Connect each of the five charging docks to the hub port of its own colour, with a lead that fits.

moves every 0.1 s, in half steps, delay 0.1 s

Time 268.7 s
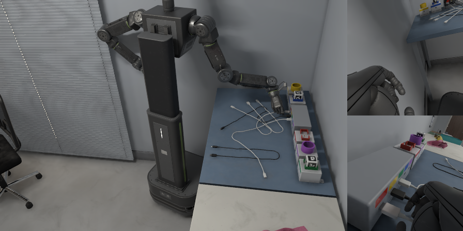C535 R643784629542590491480500402009t514524591i515554592m506536562r492534555l482532550e557723656 L447774726512594468406500467013t514479590i515442591m506463562r492467555l482467550e374676738

Ri501495500
Ri501495500
Rt500501500i501495500
Rt500502500i500495500
Rt500503500i500495500
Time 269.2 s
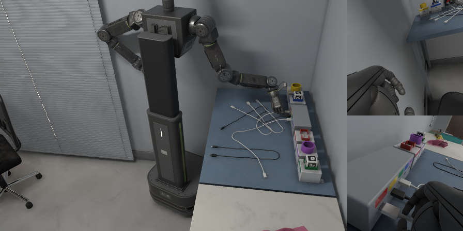C535 R643784629543590492480501402001t514528591i516547592m506536562r492534555l482532550e557723656 L447774726512594468406500467013t514479590i515442591m506463562r492467555l482467550e374676738

Rt500504500
Rt501502498i501497498
Rt501509495i502491494m500500498r500501498l500501498
Rt502514491i503486490m500500497r500500497l501500498
Rt502516491i503485490l501500498
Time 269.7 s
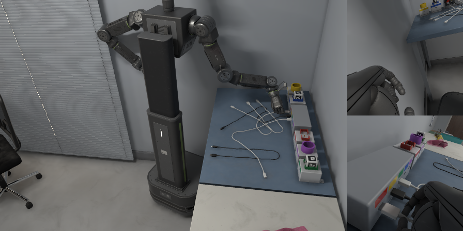C535 R643784629543590492480500402000t515530590i516544591m506536561r492534554l482533549e557723656 L447774726512594468406500467013t514479590i515442591m506463562r492467555l482467550e374676738

Ri503486490m500500497r500500498l501501498
Rr500500498l501500498
Rm500500497r500500498l500500498
Rr500500498l500500498
hold
Rm500500498r500500498l500501498
R504498501
R506498500
R509498501m500501498r500501499l500501499
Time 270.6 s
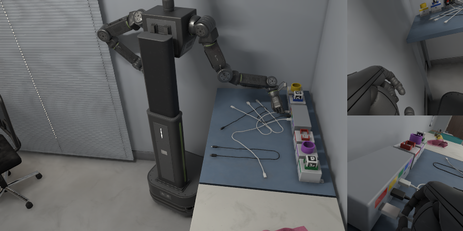C535 R643784629543590492480501402000t515531590i516543591m506537555r492534549l482534544e557722656 L447774726512594468406500467013t514479590i515442591m506463562r492467555l482467550e374676738

R512500498
R515500499
R518500498
R520500497r500501499
R522502496
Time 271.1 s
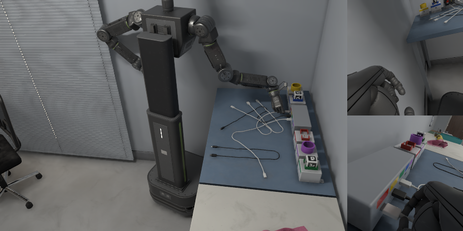C535 R643784629543590492480500402000t514531590i516543591m506538553r492535548l482535543e558722656 L447774726512594468406501467013t514479590i515442591m506463562r492467555l482467550e374676738

R524502496
R526502497
R525502498
R525498498
hold
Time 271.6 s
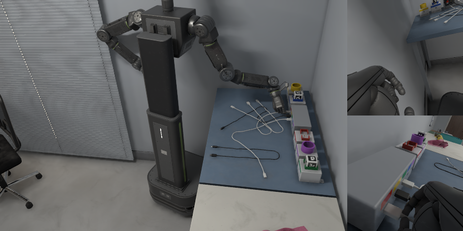C535 R645785629542590492480500402000t513531589i516544591m506538553r492535547l482535543e561721656 L447774726512594468406501467013t514479590i515442591m506463562r492467555l482467550e374676739

hold
hold
R512500498r499501500
R499500498500500500500t503510495i502491494m500500502r500500501l500500501
R497500499t502502499i500501498m500499506r500499503l501498503
